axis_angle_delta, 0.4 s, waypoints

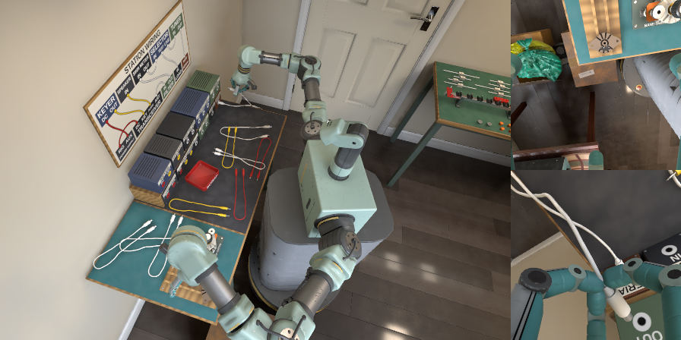R 325 -686 120, 19 -6 -98, 97 18 17, 1, tips 0 0 132, 12 9 132, -9 6 130. L 457 280 311, 0 0 -100, 0 -100 0, 142, tips 0 82 147, 71 -41 147, -71 -41 147. Base. Camera 359 513 1190, -8 -56 -83, -100 6 5

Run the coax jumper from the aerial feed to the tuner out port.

right position: 3.5 -1.6 -1.6; rotation: -0.07 -0.26 -0.96 1.5; gripper: 0.7; thumb: 0.0 1.5 -1.3; index: -2.1 -1.5 -1.9; middle: 1.6 -1.0 -1.5
left position: 0.0 0.0 0.0; rotation: -0.94 0.35 0.04 0.1
base: 0.0 0.0 0.1
